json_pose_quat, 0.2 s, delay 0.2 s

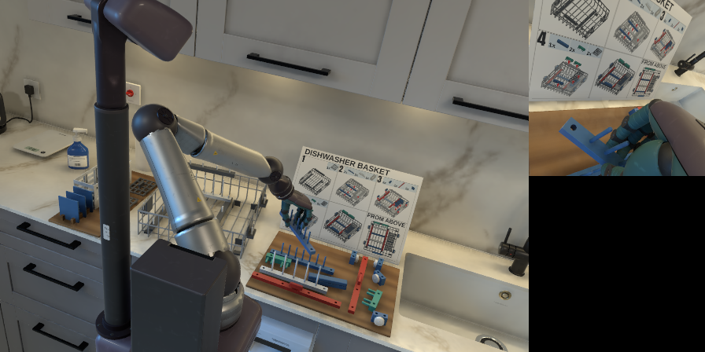R 515 -64 142, 2 -3 -100, 73 -68 3, 13, tips 16 31 125, 22 59 126, 4 59 125, -13 57 122, -28 55 109. Base. Camera -632 -269 900, 85 23 -47, 33 -94 13
{"arm": {"position": [0.515, -0.064, 0.142], "rotation": [0.016, 0.917, 0.398, 0.003], "gripper": 0.013, "thumb": [0.016, 0.031, 0.125], "index": [0.022, 0.059, 0.126], "middle": [0.004, 0.059, 0.125], "ring": [-0.013, 0.057, 0.122], "little": [-0.028, 0.055, 0.109]}, "base": [0.000, 0.000, 0.000]}

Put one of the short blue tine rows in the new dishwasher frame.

{"arm": {"position": [0.495, 0.080, 0.141], "rotation": [0.012, 0.831, 0.555, 0.001], "gripper": 0.000, "thumb": [0.014, 0.053, 0.118], "index": [0.021, 0.046, 0.121], "middle": [0.005, 0.055, 0.124], "ring": [-0.012, 0.054, 0.121], "little": [-0.027, 0.056, 0.109]}}
